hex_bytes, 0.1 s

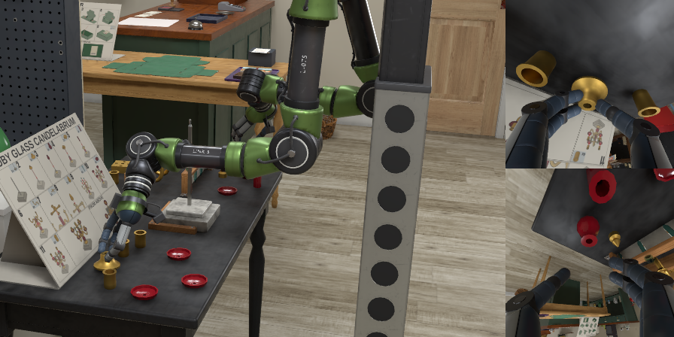R 9 630 2157, -29 85 44, -84 -1 -54, 54, tips 0 -36 145, 12 34 146, -12 34 146. L -293 712 1511, -41 90 -14, 30 -1 -95, 17, tips 0 16 143, 12 -17 145, -12 -19 146. Base. Camera 1491, 1 32 95, 100 -3 0

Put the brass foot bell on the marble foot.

8008008008008008009378008008008008008008008008007EE7A37108768688EBFB1800800800800800800800800800800800800
